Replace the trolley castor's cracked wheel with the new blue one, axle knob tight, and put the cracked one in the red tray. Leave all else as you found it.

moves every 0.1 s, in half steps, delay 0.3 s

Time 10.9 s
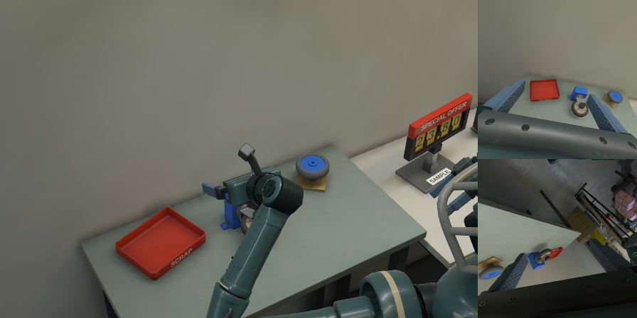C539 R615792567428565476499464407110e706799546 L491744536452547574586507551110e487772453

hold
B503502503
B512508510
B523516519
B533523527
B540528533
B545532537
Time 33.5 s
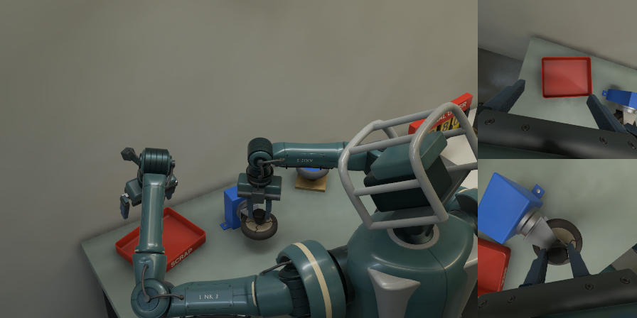C539 R507824590500600500599500487034e582772585 L437795569478592533583499556110e451787489

R501502499500398500500
R501500499500422500500
R501496499501450499500
R501496499500476500500
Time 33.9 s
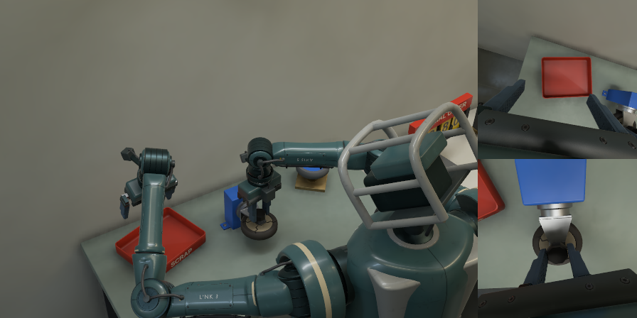C539 R507824590500600500570500571034e582771585 L437795569478592533583499556110e451787489

hold
hold
R501498499500504500511
R501500499500514500500
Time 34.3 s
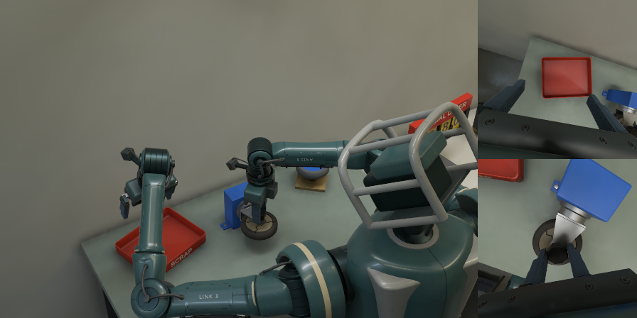C539 R507824590500600500535500594034e582771585 L437795569478592532583499556110e451787489

R500500500500552500500
R499502501500590500500
R500500500500604500500
R500500500499606499500e497510497
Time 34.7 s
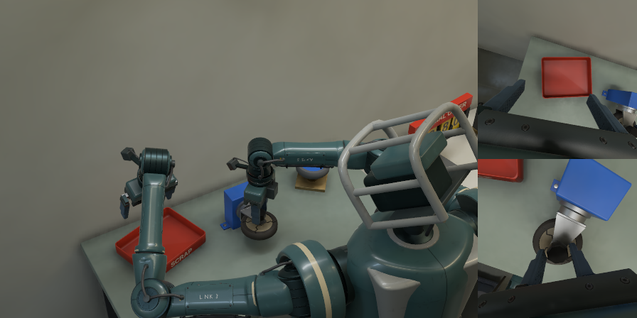C539 R507824590500600500537500593041e582771585 L437795569478592533583499556110e451787489

R500500500499606499500
R500500500501606499500
R500500500501606499500
R500500500500606500500
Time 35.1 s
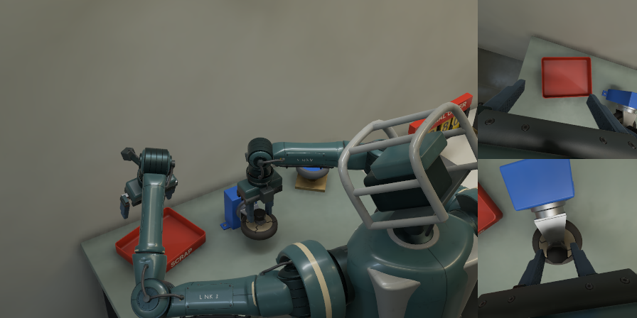C539 R507824590500600500591500542045e582772585 L437795569478592533583499556110e451786489

R500500500500608500500
R500500500500606500500
R500500500500606500500
R500500500500606500500
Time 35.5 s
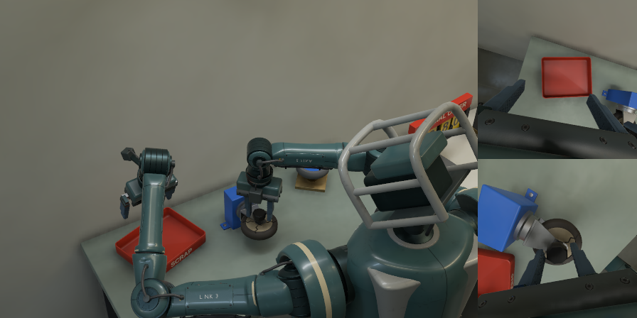C539 R507824590500600500593500462045e582773584 L437795569478592533583499556110e451786489

R500500500500608500500
R500500500500606500500
R500500500501606499500
R500500500501606499500
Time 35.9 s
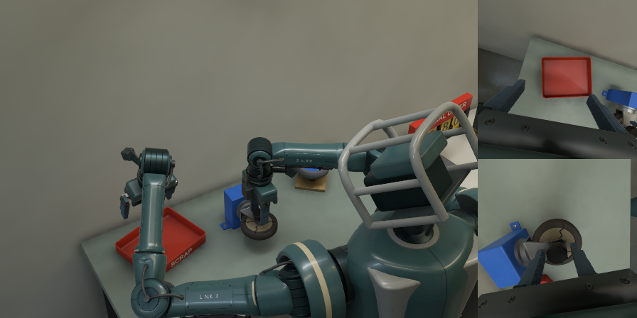C539 R507824590500600499536500407045e582773584 L437795569478592533583499556110e451786489

R500500500500606500500
R500500500500608500500
R500500500500606500500e499512499
R500500500500606500500
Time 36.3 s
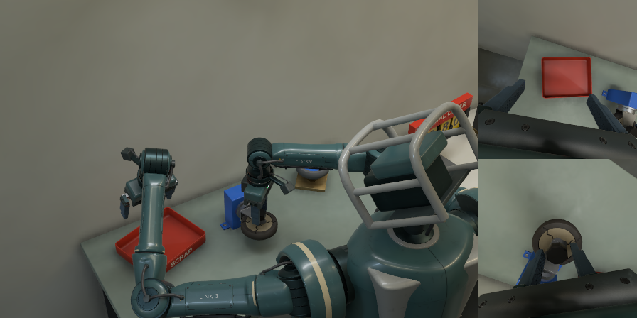C539 R507824590500600500457500410045e582773584 L437795569478592533583499556110e451786489

R500500500500606500500
R500500500500606500500
R500500500500606500500
R500500500500606500500
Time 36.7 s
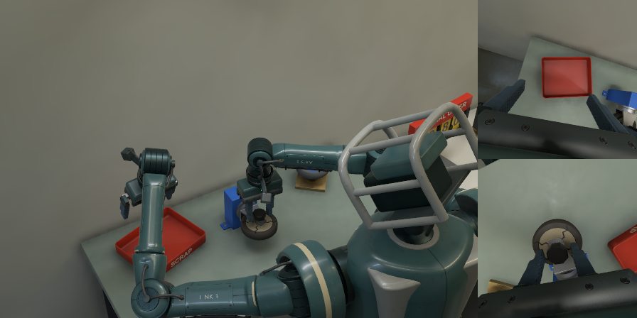C539 R507824590500600500404500470045e582775584 L437795569478592533583499556110e451787489

R500500500500606500500
R500500500499602499500
R500500500499578499500
R500500500501550499500
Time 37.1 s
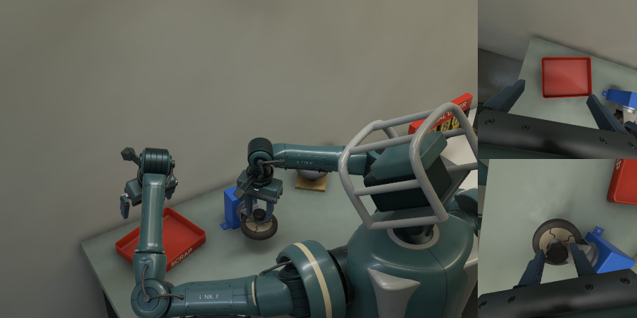C539 R507824590500600500413500549045e582776584 L437795569478592533583499556110e451787489

R500500500500524500500
R500500500500506500500
hold
hold
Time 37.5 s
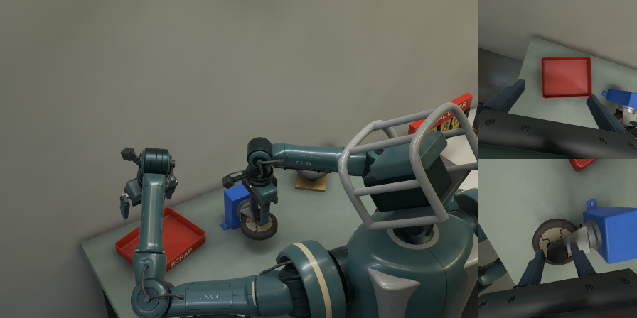C539 R507824590500600500456500590045e581776584 L437795569478592533583499556110e451787489

R500500500500496500478
R500500500500484500500
R500500500500448500500
R500500500500412500500
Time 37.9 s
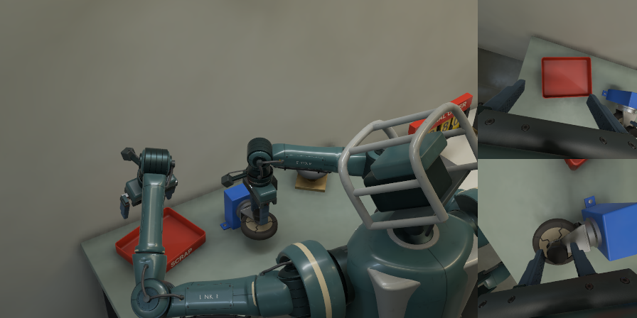C539 R507824590500600500458500591045e581776584 L437795569478592533583499556110e451787489

R501500499500398500500
R501500499500396500500
R500500497500392500500
R500500497500394500500
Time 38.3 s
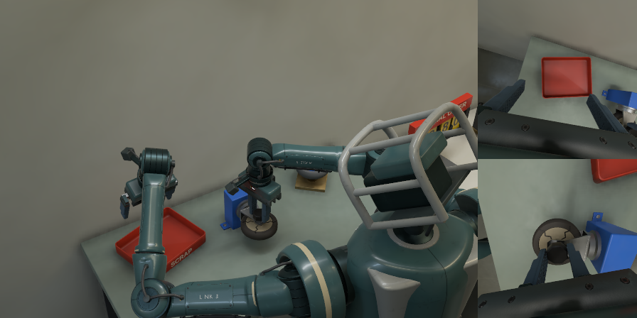C539 R507824590500600500421500562034e582776584 L437795569478592533583499556110e451787489

R501500499500392500500
R501500499500392500500
R501500499500394500500
R501502499500394500500
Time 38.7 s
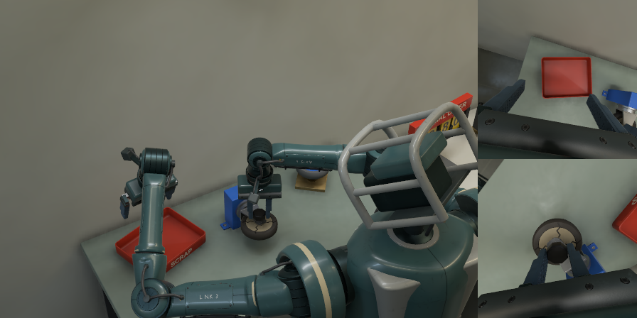C539 R507824590500600501401500485034e582774584 L437795569478592533583499556110e451787489

R501502499500392500500
R501502499499392499500
R501502499499392499500e497508497
R501502499500394500500
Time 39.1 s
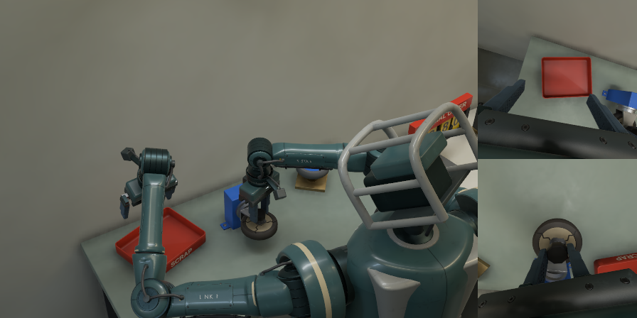C539 R507824590500600501443500418034e582773585 L437795569478592533583499556110e451787489

R501502499500394500500
R501502499499392499500
R501502499499392499500
R501502499500394500500
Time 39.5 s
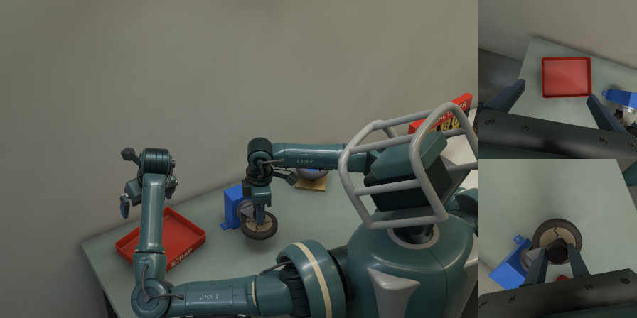C539 R507824590500600500521500402034e582774585 L437795569478592533583499556110e451787489

R501502499500394500500
R501502499500394500500
R501502499500394500500
R501502499500394500500
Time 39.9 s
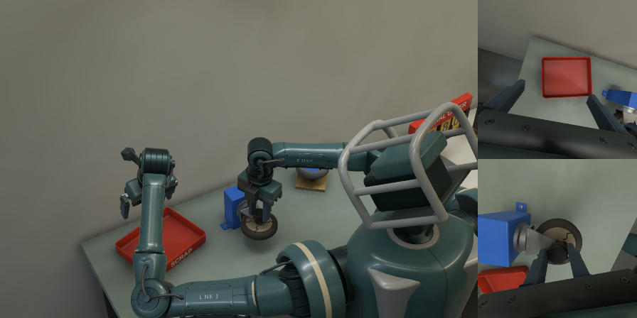C539 R507824590500600500586500449034e582773585 L437795569478592533583499556110e451787489

R501502499500392500500
R501502499500392500500
R501502499500394500500
R501502499500400500500
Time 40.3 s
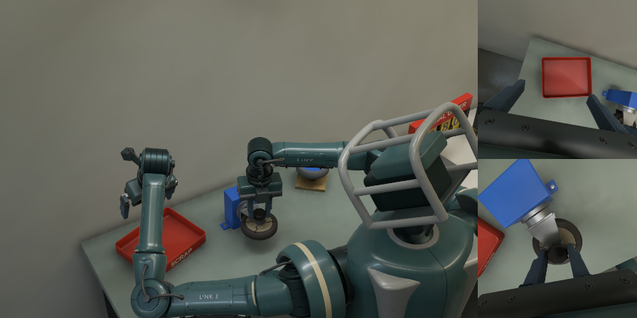C539 R507824590500600500596500528034e582772585 L437795569478592533583499556110e451787489

R501498499500422500500
R501496499500450500500
R501494499500476500500
hold
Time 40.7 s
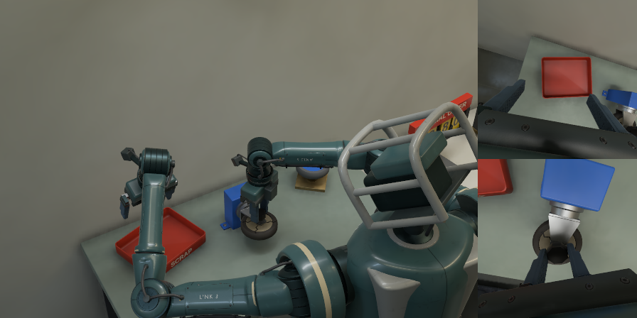C539 R507824590500600500550500587034e582771585 L437795569478592533583499556110e451787489

hold
R501498499500504500511
R501500499500514500500
R500500500500552500500
